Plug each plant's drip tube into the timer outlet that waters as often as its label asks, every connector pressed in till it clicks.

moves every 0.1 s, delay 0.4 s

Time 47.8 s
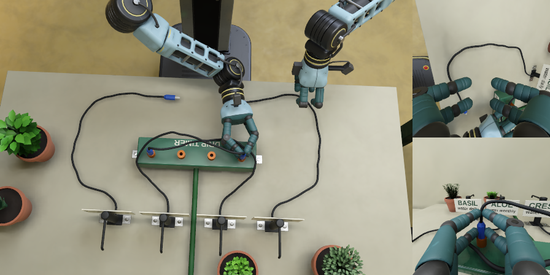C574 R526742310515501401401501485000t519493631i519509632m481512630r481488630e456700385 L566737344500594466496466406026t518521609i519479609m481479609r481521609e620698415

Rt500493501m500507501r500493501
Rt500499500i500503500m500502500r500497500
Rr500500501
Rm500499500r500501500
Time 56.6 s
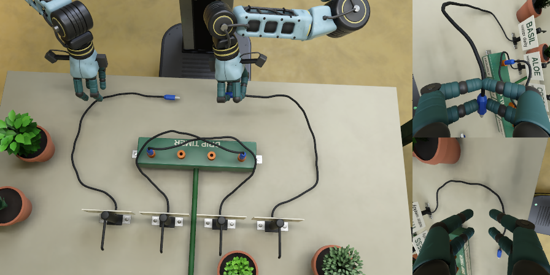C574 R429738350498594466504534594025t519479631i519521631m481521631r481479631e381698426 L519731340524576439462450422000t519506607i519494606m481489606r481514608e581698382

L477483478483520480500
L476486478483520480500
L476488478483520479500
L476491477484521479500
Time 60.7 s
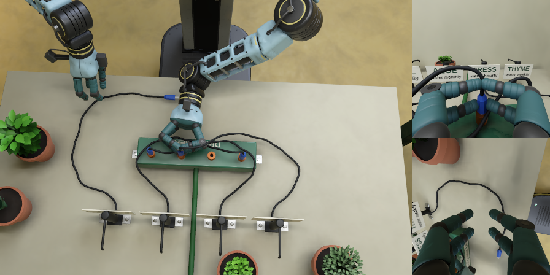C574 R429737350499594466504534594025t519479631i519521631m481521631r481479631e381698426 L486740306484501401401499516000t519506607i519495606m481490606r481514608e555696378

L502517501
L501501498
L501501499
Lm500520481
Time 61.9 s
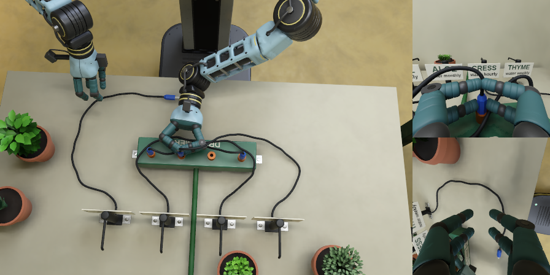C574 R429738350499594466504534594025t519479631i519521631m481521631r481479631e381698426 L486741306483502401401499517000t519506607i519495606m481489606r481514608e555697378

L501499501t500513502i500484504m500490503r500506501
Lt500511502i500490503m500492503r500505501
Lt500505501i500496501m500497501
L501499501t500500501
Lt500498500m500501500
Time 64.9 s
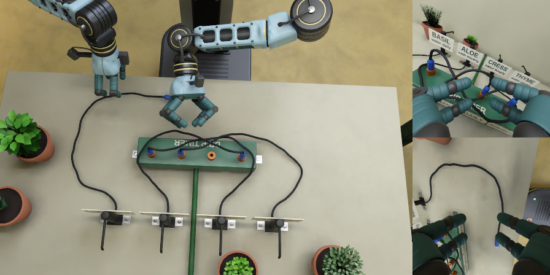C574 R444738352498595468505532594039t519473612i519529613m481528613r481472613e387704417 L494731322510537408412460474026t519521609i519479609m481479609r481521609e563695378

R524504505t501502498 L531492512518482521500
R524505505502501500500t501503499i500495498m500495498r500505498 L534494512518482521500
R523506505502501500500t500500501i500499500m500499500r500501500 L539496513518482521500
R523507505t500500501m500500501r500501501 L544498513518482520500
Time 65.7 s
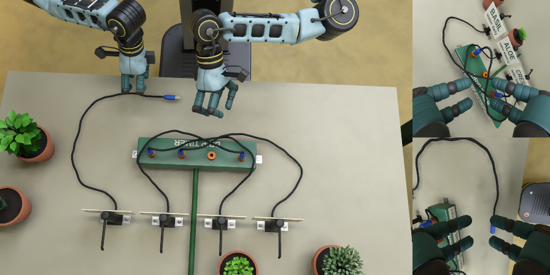C574 R459741355498596472506528596025t519479609i519520608m481520608r481480608e397710408 L513727330513578439458449425026t519521609i519479609m481479609r481521609e579700381

R516516504501501499500 L565511517512488513500
R514518504501500499500 L567513517510490510500
R511520503 L567515517507493507500
R509521503501500500500 L567517517505496504500
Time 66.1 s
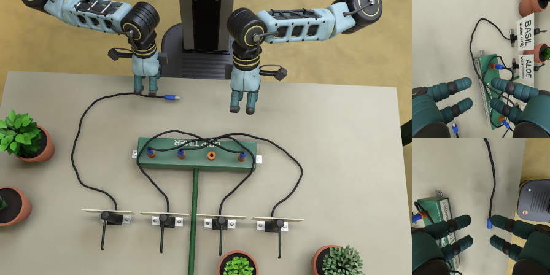C574 R466745356498596474506526596026t519479609i519521609m481521609r481479609e402713405 L532729335505590456483458411026t519521609i519479609m481479609r481521609e596702390

R507522502 L559516516
R505522502 L546512513
R502520502 L529507508
R500516501
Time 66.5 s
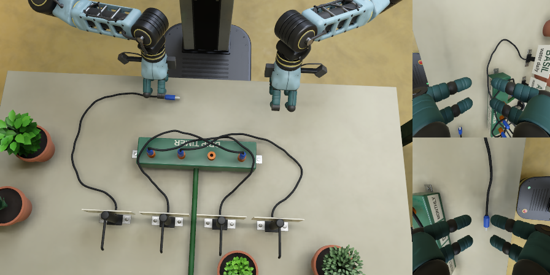C574 R470753357498597475506525597026t519479610i519521609m481521609r481479609e405716405 L557735342498594465495465406026t519521609i519479609m481479609r481521609e613700406

R499511501 L504501502
hold
hold
hold
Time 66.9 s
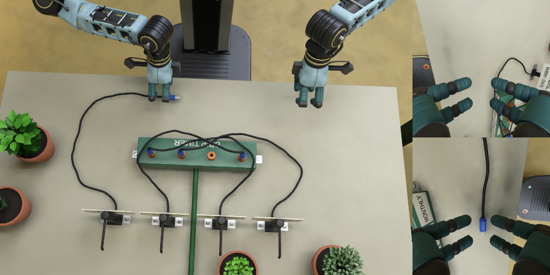C574 R472759358498597475506525597026t519479610i519521609m481521609r481479609e406718406 L567737344498594466496466406026t519521609i519479609m481479609r481521609e621696416

hold
hold
hold
R498499501 L498499501
L497499501
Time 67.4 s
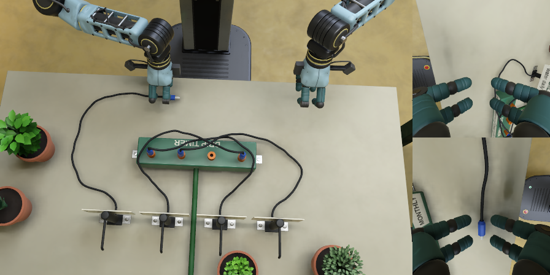C574 R471760357498597475506525597026t519479610i519521609m481521609r481479609e406718407 L567737344499594466496466406026t519521609i519479609m481479609r481521609e621696416

hold
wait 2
R500501500
R501508498499501500500
R501516496
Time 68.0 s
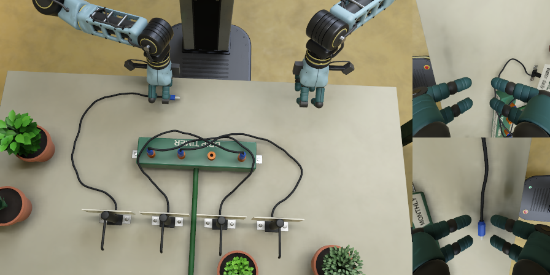C574 R471760357498597475506525597026t519479610i519521609m481521609r481479609e405718407 L566737344499594466496466406026t519521609i519479609m481479609r481521609e621696416

R501520496
R500519496t500505500i500495500m500495500r500505500
R500513498
R499508499t500505500i500495500m500495500r500505500
R499505501t500505500i500495500m500495500r500505500
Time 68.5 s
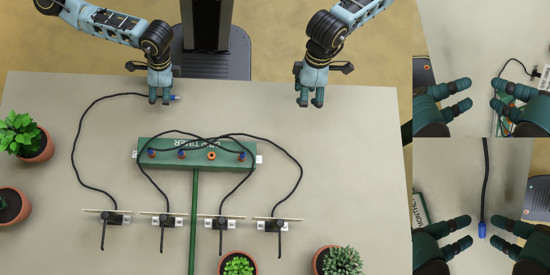C574 R471763356498597475507525596026t519479610i519521609m481521609r481479609e406719407 L566737344499594466496466406026t519521609i519479609m481479609r481521609e621696416

R499505501t500505500i500495500m500495500r500505500
R499506500t500505500i500496501m500496501r500505500
R499506500t500505500i500496501m500501501r500499500
R499506500t500505499i500496501r500500499
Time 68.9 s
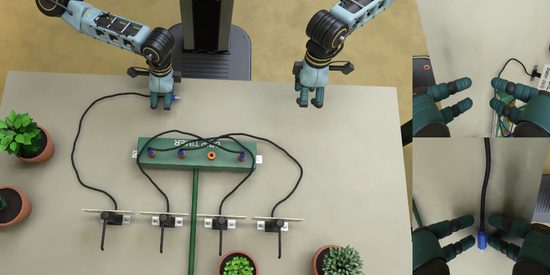C574 R472767355498597475507525596016t519484610i519516609m481516609r481484609e406720408 L566737344499594466496466406026t519521609i519479609m481479609r481521609e621696416

R499507500t500505499i500496501r500500499
Rt500505499i500496501
Rt500503498i500497499m500497500r500505497
Rt500509492i500487490m500488492r500516489
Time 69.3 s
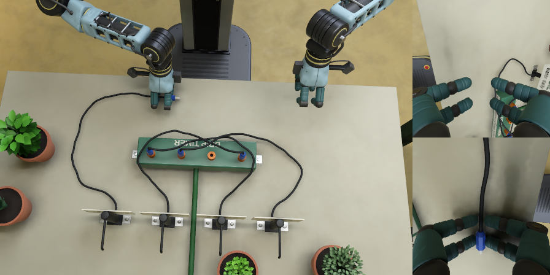C574 R472768356498597474507526596004t519490610i519510608m481512607r481485610e406720408 L566737344499594466496466406026t519521609i519479609m481479609r481521609e621696416

Rt500514486i500480481m500480483r500523479
Rt500516484i500479478m500479480r500524476
Rt500515485i500479479m500480482r500523477
R499501501i500480480r500523478
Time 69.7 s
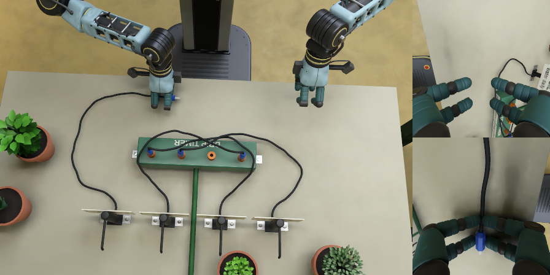C574 R472768356498597474507526596001t519492609i519509608m481512607r481485609e407720408 L566737344499594466496466406026t519521609i519479609m481479609r481521609e621696416

R499490501500500501500t500515486
R501475499498499503500
R504455495495495507500
R508443492491490511500 L500499502
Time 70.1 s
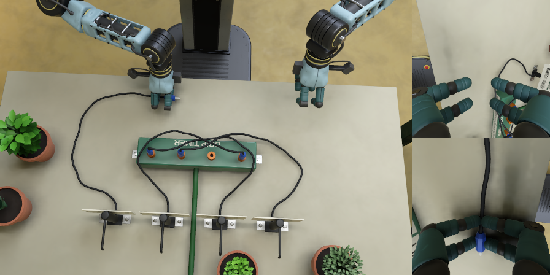C574 R472769355498597474507526596000t519492608i519508606m481510605r481486608e407720408 L566737344499594466496466406026t519521609i519479609m481479609r481521609e621696416

R511440487488487515500
R514443483486484518500
R516449480485483520500
R517454478484482521500
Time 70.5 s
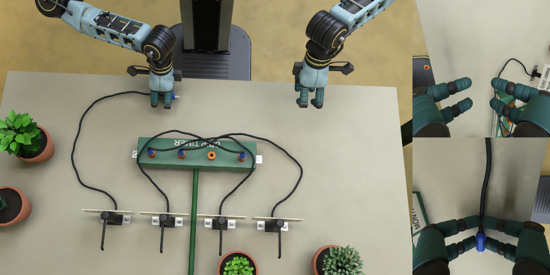C574 R472760354495596471503529596000t519492608i519508606m481511605r481487608e408717403 L566737344499594466496466406026t519521609i519479609m481479609r481521609e621696416

R518459477484482522500
R518464476483482522500
R518468475483481522500
R519472474483481522500
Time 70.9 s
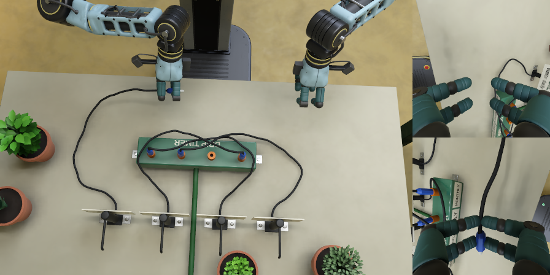C574 R477741348483588455479542588000t519492608i519508606m481511605r481487608e416708393 L566737344499594466496466406026t519521609i519479609m481479609r481521609e621696416

R519476474483480522500
R519479474482480523500
R519482473482480523500
R519485473482480522500
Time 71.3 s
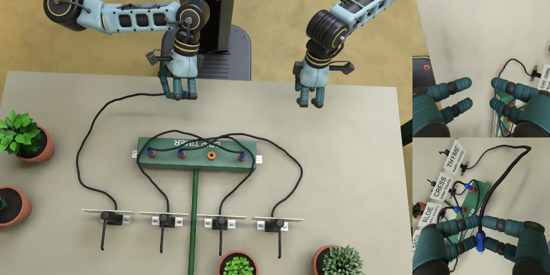C574 R483729339474571435450548572000t519492608i519508606m481511605r481487608e423699387 L566737344499594466496466406026t519521609i519479609m481479609r481521609e621696416

R518489472482480522500
R519492472483480522500
R519496471483480522500
R519500471483479522500
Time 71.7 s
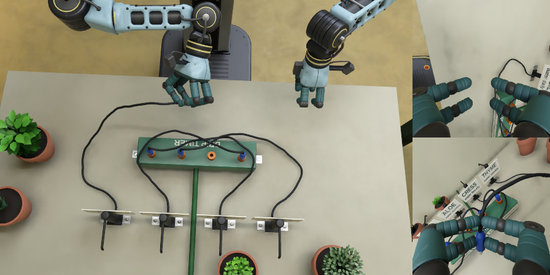C574 R490722329475550417424543549000t519492608i519508606m481511605r481487608e428692383 L566737344499594466496466406026t519521609i519479609m481479609r481521609e621696416

R519507471483479522500
R518515471483480522500
R518529472485482519500
R516540475488485516500
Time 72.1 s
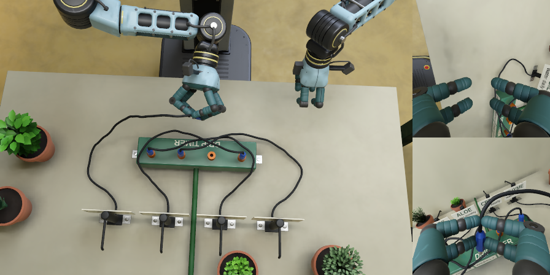C574 R498718318487524404405525519000t519492608i519508606m481511605r481487608e431688382 L566737344499594466496466406026t519521609i519479609m481479609r481521609e621696416

R511542483
R505536492497495505500
R501523499
hold
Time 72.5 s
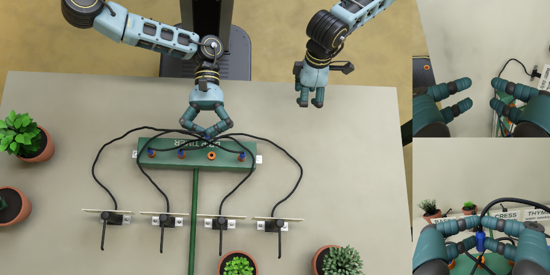C574 R504723309502506400400506498000t519492608i519508606m481511605r481487608e436690382 L566737344499594466496466406026t519521609i519479609m481479609r481521609e621696416

hold
hold
hold
hold
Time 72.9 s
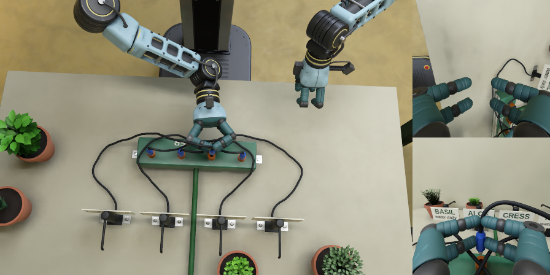C574 R506734305508501400400499492000t519492608i519508606m481511605r481487608e440695382 L566737344499594466496466406026t519521609i519479609m481479609r481521609e621696416

R499501501
R499502500
R499504500499500501500
R500505500
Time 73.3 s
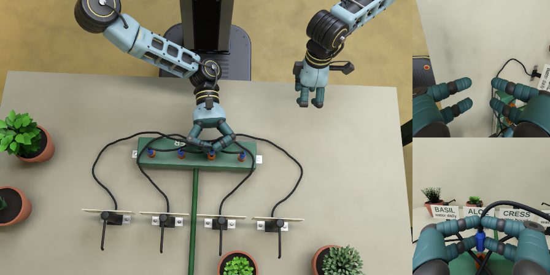C574 R506735305508502400400499492000t519492608i519508606m481511605r481487608e439695383 L566737344499594466496466406026t519521609i519479609m481479609r481521609e621696416

R500505501
R500506502
R499506501
R499507501
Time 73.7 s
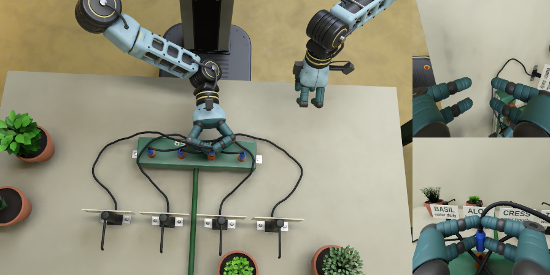C574 R506736305508501400400498492000t519492608i519508606m481511605r481487608e440695383 L566737344499594466496466406026t519521609i519479609m481479609r481521609e621696416

R499507501
R499508501
R499508501
R499509501
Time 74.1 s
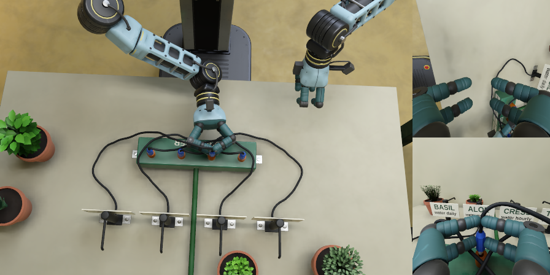C574 R506738305508501400400498492000t519492608i519508606m481511605r481487608e441697383 L566737344499594466496466406026t519521609i519479609m481479609r481521609e621696416

R499510501
R499510500
R499512501
R499513500
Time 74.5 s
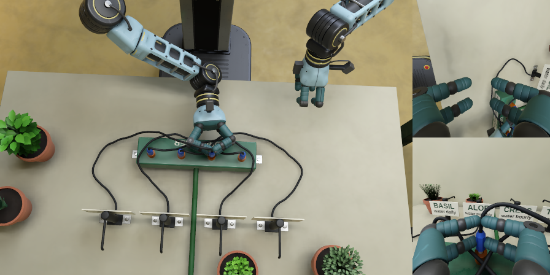C574 R506740305508501400400498492000t519492608i519508606m481511605r481487608e442698383 L566737344499594466496466406026t519521609i519479609m481479609r481521609e621696416

R499515500
R500515500
R500516500
R500518500
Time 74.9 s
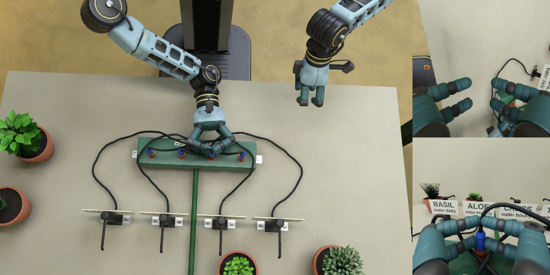C574 R506741305508501400400498492000t519492608i519508606m481511605r481487608e442699384 L566737345499594466496466406026t519521609i519479609m481479609r481521609e621696416

R499501499
hold
hold
hold
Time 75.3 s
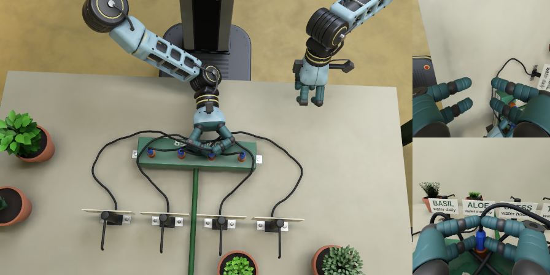C574 R506742305508501400400498492000t519492608i519508606m481511606r481487608e443700384 L566737345499594466496466406026t519521609i519479609m481479609r481521609e621696416

hold
hold
R500501500i500480481
R500499501t500508491i500487489m500486489r500516485
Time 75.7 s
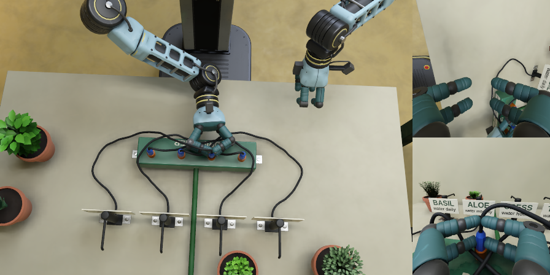C574 R506741305508502400400498492000t519492608i519508606m481511606r481487608e442699384 L566737344499594466496466406026t519521609i519479609m481479609r481521609e621696416

Rt500497498i500501499m500499499r500504496
Rt500489501i500511503m500508503r500495500
Rt500488502i500513504m500509504r500493501
Rt500489502i500514504m500509504r500493501
Rt500496501i500509502m500507503
